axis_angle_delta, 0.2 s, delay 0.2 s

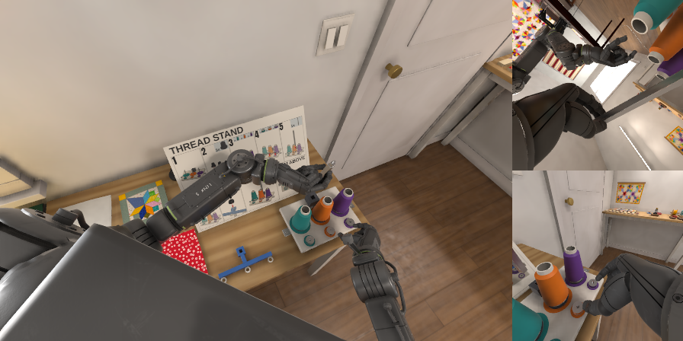R 427 -122 105, 38 48 -79, 79 -62 0, 26, tips 13 13 104, 13 65 105, 5 36 62, -8 34 56, -18 33 50. L 476 -1 265, 74 -66 11, 66 75 9, 7, tips 11 -29 104, 19 -48 105, 6 -50 106, -9 -36 47, -18 -35 43. Base. Head 23 56. Camera 117 28 741, 52 22 -83, 39 -92 0

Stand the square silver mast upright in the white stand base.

right position: 0.0 0.0 0.0; gripper: 2.5; thumb: 0.0 0.0 0.0; index: 0.0 0.0 0.0; middle: 0.0 0.0 0.0; ring: 0.0 0.0 0.0; little: 0.0 0.0 0.0
left position: -2.0 0.0 -3.3; rotation: 0.01 -1.00 0.01 6.6; gripper: 0.0; thumb: 0.2 -1.5 -0.5; index: -0.1 0.8 -0.3; middle: -0.1 0.8 -0.4; ring: 0.0 0.0 0.0; little: 0.0 0.0 0.0
base: 0.0 0.0 0.0
